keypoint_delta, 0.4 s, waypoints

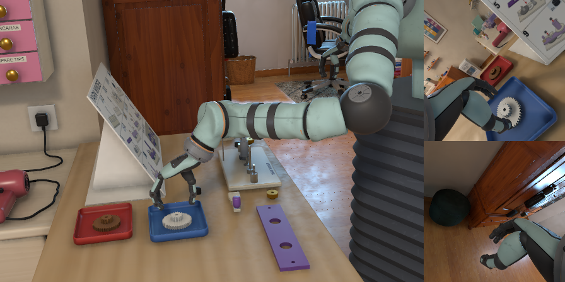R 399 407 1780, 0 100 0, -61 0 79, 34, tips 13 16 104, 20 63 106, 5 63 105. L -103 477 965, -1 100 0, 99 1 17, 53, tips 13 -6 105, 20 -72 105, 6 -72 105. Base. Camera 529, -2 34 94, 100 6 0

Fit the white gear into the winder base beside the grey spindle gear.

R500500500503500496497500503t500500500i500500500m500500500 L501501500497499499505499500t500499500i500500500m500500500 B500500500
